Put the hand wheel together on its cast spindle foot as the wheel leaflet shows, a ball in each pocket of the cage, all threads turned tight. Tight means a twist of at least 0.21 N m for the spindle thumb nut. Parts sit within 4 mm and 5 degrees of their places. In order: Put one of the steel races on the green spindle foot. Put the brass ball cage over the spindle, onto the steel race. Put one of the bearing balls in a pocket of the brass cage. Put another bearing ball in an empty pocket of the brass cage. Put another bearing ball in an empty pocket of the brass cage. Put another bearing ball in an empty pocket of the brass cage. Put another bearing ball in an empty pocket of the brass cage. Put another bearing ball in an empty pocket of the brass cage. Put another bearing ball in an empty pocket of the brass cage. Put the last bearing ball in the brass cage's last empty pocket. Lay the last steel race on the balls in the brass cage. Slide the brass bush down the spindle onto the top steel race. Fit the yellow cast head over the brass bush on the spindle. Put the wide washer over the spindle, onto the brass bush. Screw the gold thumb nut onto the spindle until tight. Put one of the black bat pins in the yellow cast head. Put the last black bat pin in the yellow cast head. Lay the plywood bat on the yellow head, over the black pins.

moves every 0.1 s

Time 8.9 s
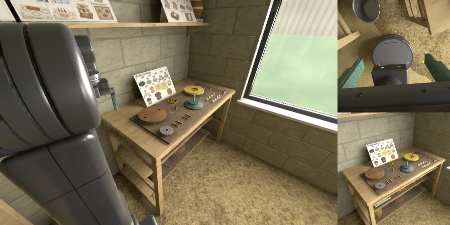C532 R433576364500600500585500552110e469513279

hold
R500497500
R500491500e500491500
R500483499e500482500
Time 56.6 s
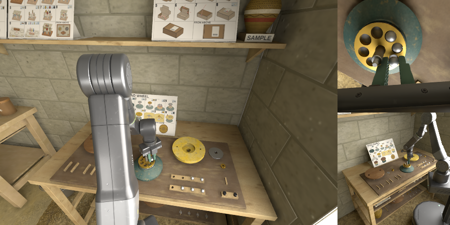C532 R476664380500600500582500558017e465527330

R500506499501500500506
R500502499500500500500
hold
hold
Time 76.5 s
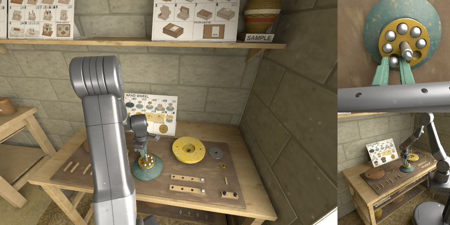C532 R464662387500600500481500402017e459529332

R500507499
R500504499500500500510
R500501499500500500506
hold
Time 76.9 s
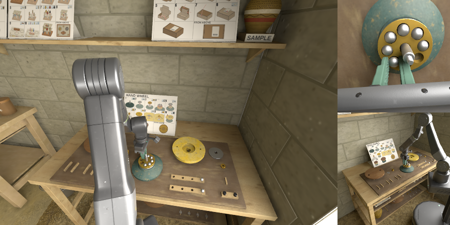C532 R464665387500600500481500402017e459530334

hold
hold
hold
hold
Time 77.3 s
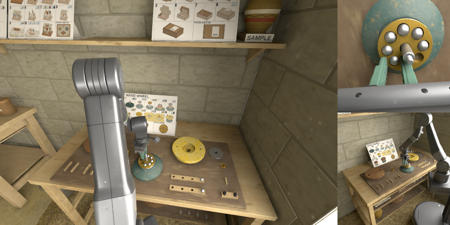C532 R464665387500600500481500402023e459530334

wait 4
R500500498
hold
hold
R500499499
R500497499
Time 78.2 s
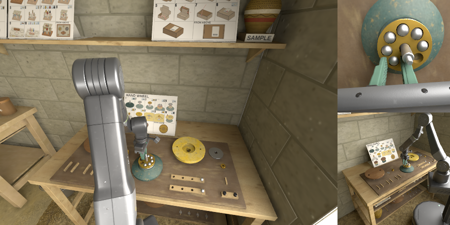C532 R464665387500600500481500402023e459530334

R500487499
R501475499
R501464499500498500500
R503460498500497500503
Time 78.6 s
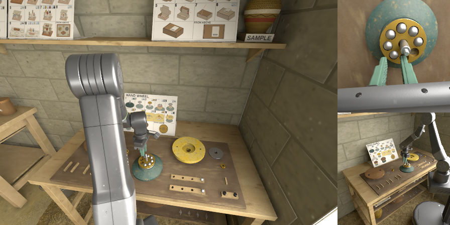C532 R464655387500600500482500402023e460526327

R514470494500496500500
R527485489500495500504
R540496485500495500500
R548502482500494499500
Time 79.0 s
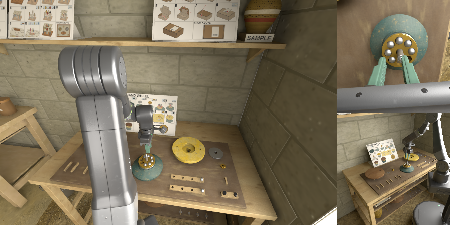C532 R475647383499600500489500401027e466522319

R552507480500493499500
R552511480500493500503
R551514481500494500500
R551516481500494499500
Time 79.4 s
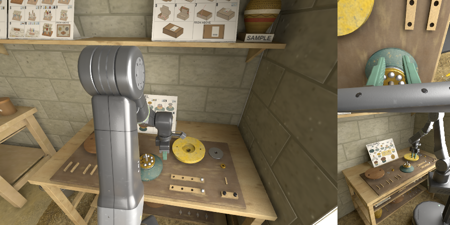C532 R497651375499600500499500400030e475522320

R551517481500493499500
R550516481500493499500
R550516481500493499500
R551516481500493499500
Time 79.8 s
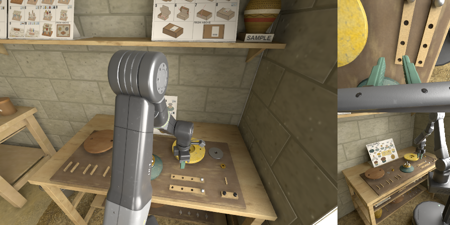C532 R519658367499600500510500400030e487525324

R551516481500493499500
R548516482500494499500
R538513485500495499500
R527509489499496499500
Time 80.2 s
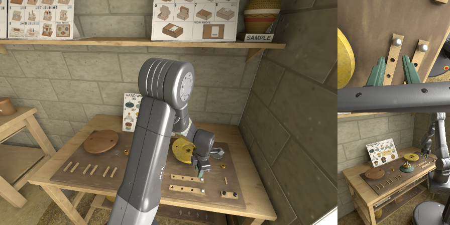C532 R539665360499600500519500402030e500530326

R514504494
hold
hold
hold
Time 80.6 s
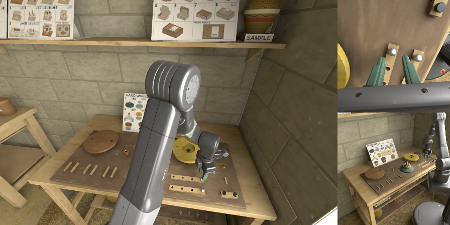C532 R543666359500600499520500402030e502531327

R500500500
hold
hold
R499500501
hold
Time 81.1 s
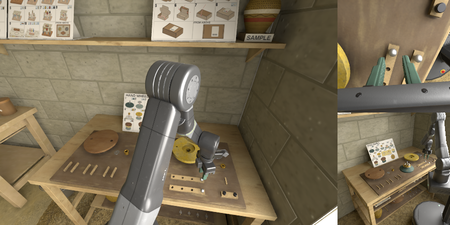C532 R543666359500600499520499402030e502531327

hold
hold
R500507499
R500514500501500500500
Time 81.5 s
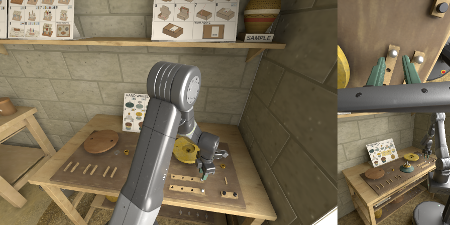C532 R543669359500600500520500402030e503532328

R500518500
R499518500
R499515499
R500510500
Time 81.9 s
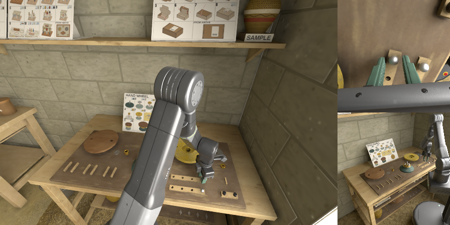C532 R543676359500600500520500402030e506536333

R500505499
hold
hold
R499499500500500500482
hold
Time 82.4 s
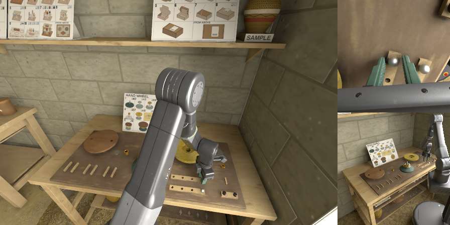C532 R543677359500600500520500402030e507537334

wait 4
R499500499500500500494
hold
hold
R496490500500499500500
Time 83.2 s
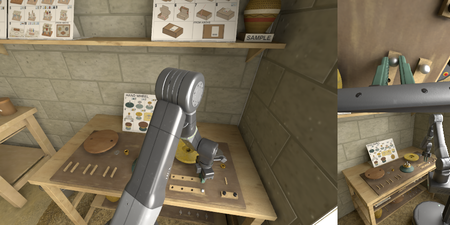C532 R543677359500600500520500402017e507537334

R489481502
R475477506500497500500
R463478510500494500500
R455480512500493500500
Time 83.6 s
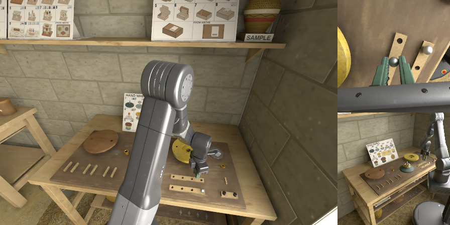C532 R534668362500600500525500403017e497530329

R452482513500494500500
R451482513500494500500
R451482513500493501500
R451482513500493501500
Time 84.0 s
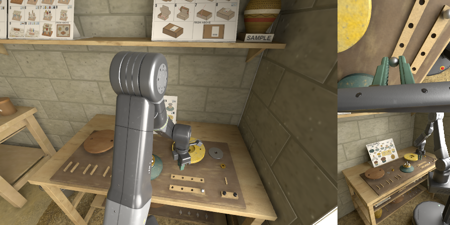C532 R513660368501600500535500406017e483525325

R451482513500493501500
R451482513500493501500
R451482513500494500500
R451483514500494500500
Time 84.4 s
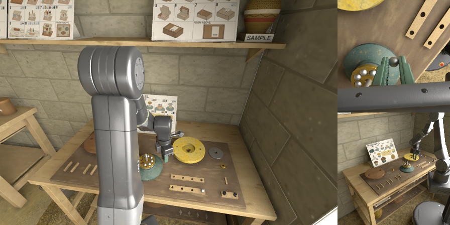C532 R492652373501600500544499410017e472522319

R450484513500493501500
R450487513500493501500
R451492513501494501500
R457500512500494501500
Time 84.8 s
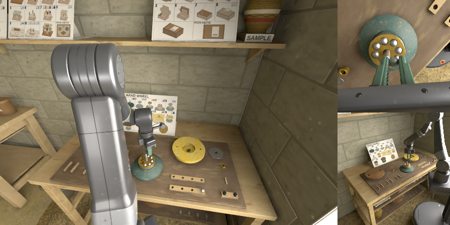C532 R471647379501600500553500415017e464521316

R466507510500495501500
R480519506
R492529502
R499529500
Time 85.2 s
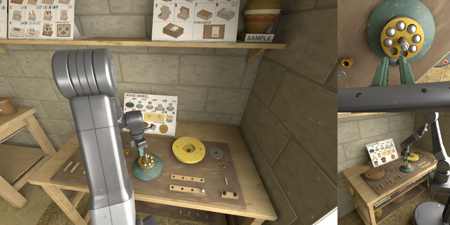C532 R461655382500600500556500417017e459524324

R500524499
R500517499
R500512499
R500507499
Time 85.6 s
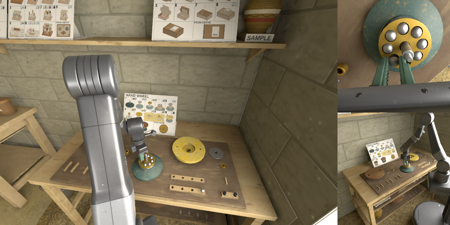C532 R461663382500600500556500417017e457528330

R500504499500500500510
R500501499500500500506
hold
hold
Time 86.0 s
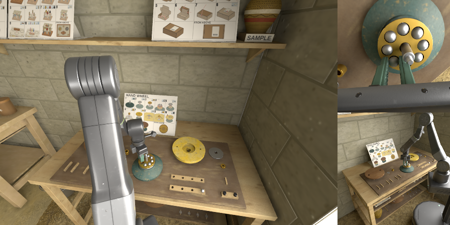C532 R461665382500600500556500417027e457529331

hold
hold
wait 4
R500499498
hold
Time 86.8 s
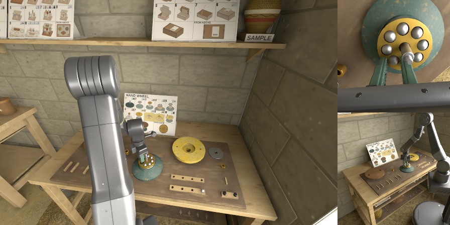C532 R461665382500600500556500417023e457529331

hold
hold
R500489499
R500477499
R501467499500497500500
